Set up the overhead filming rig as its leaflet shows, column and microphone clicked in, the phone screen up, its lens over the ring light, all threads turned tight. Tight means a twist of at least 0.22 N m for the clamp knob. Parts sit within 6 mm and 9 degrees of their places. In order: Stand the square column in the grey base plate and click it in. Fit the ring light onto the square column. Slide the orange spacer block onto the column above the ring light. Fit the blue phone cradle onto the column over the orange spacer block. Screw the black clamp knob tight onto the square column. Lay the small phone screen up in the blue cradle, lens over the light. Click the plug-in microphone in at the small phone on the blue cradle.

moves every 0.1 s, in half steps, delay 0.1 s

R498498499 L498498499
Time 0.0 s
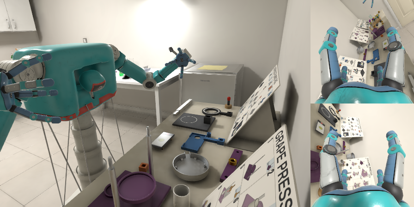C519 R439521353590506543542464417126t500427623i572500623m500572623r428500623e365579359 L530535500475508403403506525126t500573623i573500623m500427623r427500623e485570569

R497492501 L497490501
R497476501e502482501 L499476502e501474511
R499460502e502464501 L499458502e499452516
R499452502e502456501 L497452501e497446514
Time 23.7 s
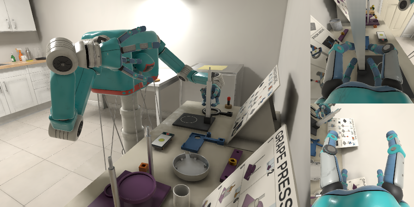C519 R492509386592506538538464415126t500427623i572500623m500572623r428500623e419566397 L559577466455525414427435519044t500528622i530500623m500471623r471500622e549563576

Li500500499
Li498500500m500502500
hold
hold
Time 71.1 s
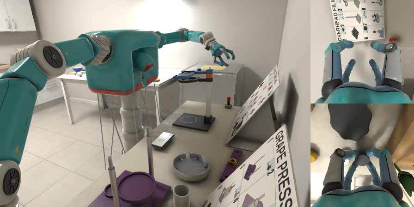C519 R428603305497600493409494459025t500481621i519500621m500519621r481500621e426510369 L601540526540560430411543486056t500534623i535500623m500465623r465500623e551501629

R501466504501500498500
R504454512503496499500
R511442525505492497500
R521436539508488496500
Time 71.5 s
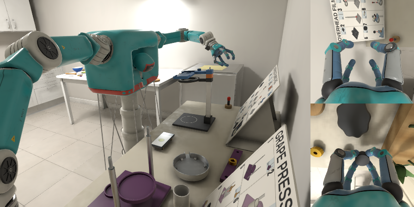C519 R428596306498600493410495457025t500481621i519500621m500519621r481500621e424503370 L601540526540560430411543486056t500534623i535500623m500465623r465500623e551501629

R528434556511482493500
R534436568515478492500
R541436575515476492500
R543436575515474492500
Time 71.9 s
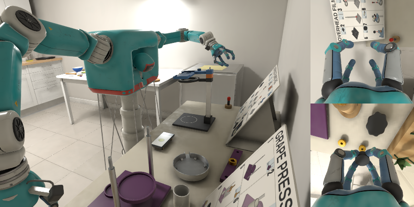C519 R435583318502600501416503446025t500481621i519500621m500519621r481500621e414490374 L601540526540560430411543486056t500534623i535500623m500465623r465500623e551501629

R544434578518474491500
R541436579518474491500
R542436577516474490500e463488523
R544436578516474490500
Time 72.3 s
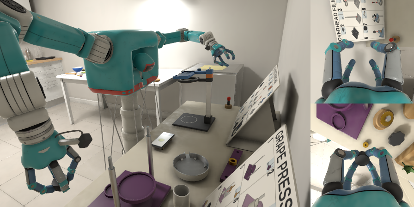C519 R444569335507599513428514432025t500481621i519500621m500519621r481500621e405482381 L601540526540560430411543486056t500534623i535500623m500465623r465500623e551501629

R546436578518474491500
R544438578517476493500
R548442577513476492500
R552446578511476493500
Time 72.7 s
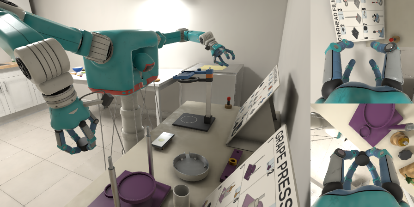C519 R454556352509596526444527421025t500481621i519500621m500519621r481500621e399481384 L601540526540560430411543486056t500534623i535500623m500465623r465500623e551501629

R558454578510476495500
R563464578506478496500
R571470578503480497500
R571474578501482496500
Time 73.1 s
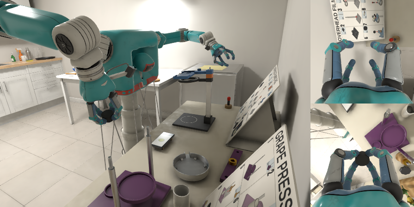C519 R467546369508594533460533415025t500481621i519500621m500519621r481500621e400480384 L601540526540560430411543486056t500534623i535500623m500465623r465500623e551501629

R573476579501480496500
R573476579501480498500
R573476577499482497500
R573476579499482496500
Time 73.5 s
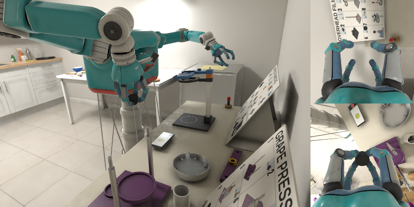C519 R483541386505594534474534410025t500481621i519500621m500519621r481500621e410481379 L601540526540560430411543486056t500534623i535500623m500465623r465500623e551501629

R573476579501480496500
R575476580499480497500i462499471r538499470e591496480
R575476580497480497500e597490488
R573476579497478495500
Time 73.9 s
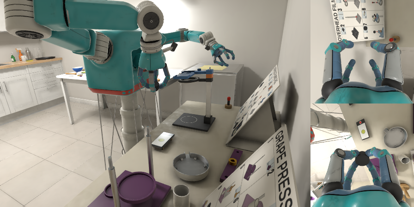C519 R499536404501594534488534407025t500481621i519500621m500519621r481500621e427481373 L600540526540560430411543486056t500534623i535500623m500465623r465500623e551501629

R573480579496476494500
R575484580490474492500
R577486580486472491500
R577486580484470491500e617486535
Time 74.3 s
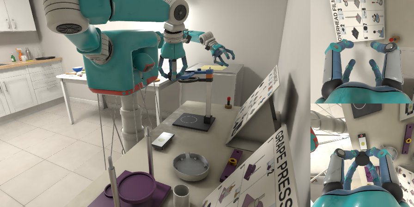C519 R515532421499596530507530405025t500481621i519500621m500519621r481500621e451480374 L601540526540560430411543486056t500534623i535500623m500465623r465500623e551501629

R575488578484470491500e613484546
R575488580482468490500e610484557
R575488580482468490500e603486566
R575488580484470491500e594486573
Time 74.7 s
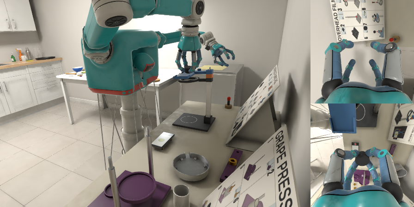C519 R532530438499598517530517406025t500481621i519500621m500519621r481500621e476477383 L601540526540560430411543486056t500534623i535500623m500465623r465500623e551501629

R575488578484470491500
R573488577483470488500
R565490570484472491500
R553492557488476492500i463499471r538499469
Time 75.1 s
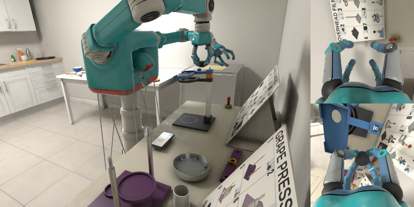C519 R549528454504600505552502415025t500481621i519500621m500519621r481500621e496474401 L601540526540560430411543486056t500534623i535500623m500465623r465500623e551501629

R537492542492484493500
R523494527495484496500
R511496512494458498500i463499471m500462469r538499469
R503498505494430500500i463499471r538499469
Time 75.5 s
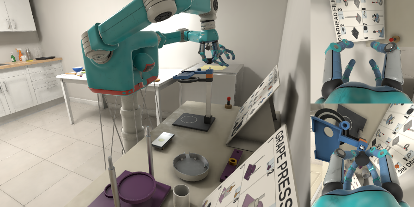C519 R558527463508600499563494422025t500481621i519500621m500519621r481500621e504474413 L601540526540560430411543486056t500534623i535500623m500465623r465500623e551501629

R498496499495418503500i463499471r538499469
R498496499495414503500i463499472r538499470e501508496
R498498499493414502500i463499472r538499470
R497498501493414502500i463499471r538499469
